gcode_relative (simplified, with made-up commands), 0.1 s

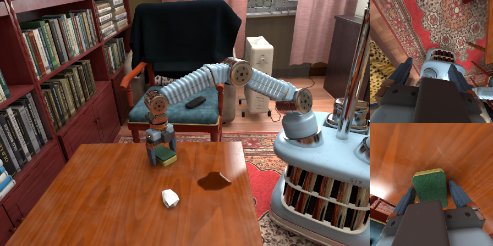R 567 -537 17, 0 0 -100, 98 -22 0, 89. L 425 202 363, 0 0 -100, 0 -100 0, 94. Camera 1191 61 613, -70 -54 -47, -58 81 -7

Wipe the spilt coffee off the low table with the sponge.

T1 G91 G1 X-0.3 Y-1.0 Z0.0 A0.0 B0.0 C0.0 S48.5
